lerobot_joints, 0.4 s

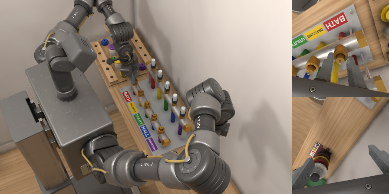R joints 154 43 -131 122 -75 41 -153, 405 -335 387, 0 0 -100, 76 65 0, 110. L joints 102 41 -111 137 -67 -13 137, 406 221 128, 15 -15 -98, 72 70 0, 27. Torso joints 736. Base. Camera -54 -722 1422, 28 51 -81, 87 -50 -1
{"right_j1.pos": 154.5, "right_j2.pos": 42.6, "right_j3.pos": -130.8, "right_j4.pos": 121.7, "right_j5.pos": -75.2, "right_j6.pos": 41.4, "right_j7.pos": -152.6, "right_grip.pos": 100, "left_j1.pos": 101.6, "left_j2.pos": 41.2, "left_j3.pos": -111.0, "left_j4.pos": 137.4, "left_j5.pos": -66.5, "left_j6.pos": -12.9, "left_j7.pos": 137.2, "left_grip.pos": 24, "t1.pos": 736.1, "forward.pos": 0.0, "left.pos": 0.0, "turn_left.pos": 0.0}

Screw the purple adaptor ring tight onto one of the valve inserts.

{"right_j1.pos": 154.4, "right_j2.pos": 42.5, "right_j3.pos": -130.7, "right_j4.pos": 121.6, "right_j5.pos": -75.1, "right_j6.pos": 41.4, "right_j7.pos": -152.5, "right_grip.pos": 100, "left_j1.pos": 105.7, "left_j2.pos": 42.6, "left_j3.pos": -109.4, "left_j4.pos": 138.7, "left_j5.pos": -67.8, "left_j6.pos": -7.7, "left_j7.pos": 138.6, "left_grip.pos": 24, "t1.pos": 736.1, "forward.pos": 0.0, "left.pos": 0.0, "turn_left.pos": 0.0}
